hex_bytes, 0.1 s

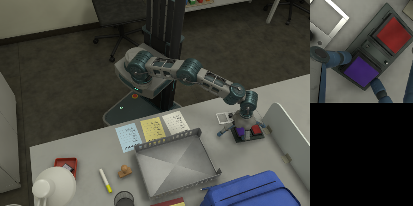R 484 1205 715, 16 99 1, 14 -2 -99, 55, tips 0 -37 157, 113 0 146, 0 37 157, -114 0 146. Base. Camera 1240, 3 81 59, 100 -3 0

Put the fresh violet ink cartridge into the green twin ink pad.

7F28037FE7FD7E1810BFA800800800800800800800800800800800800800800800
